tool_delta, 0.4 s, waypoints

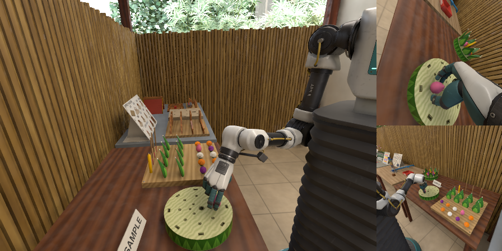R 75 444 498, -19 98 10, -47 -1 -88, 39, tips 15 19 124, 24 74 126, 6 74 125, -10 40 63, -21 40 56. Base. Camera 493, -1 33 94, 100 4 0

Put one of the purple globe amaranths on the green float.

R498500490500500500501t501500500i500500500m500500500r500500502l501499503 B500500501
